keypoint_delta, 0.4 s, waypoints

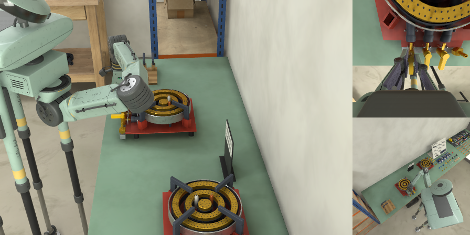R -234 911 1511, 0 100 0, 5 0 -100, 14. Base. Camera 1005, -1 56 83, 100 1 0

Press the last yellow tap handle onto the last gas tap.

R501509501500501486498501513 B500500500
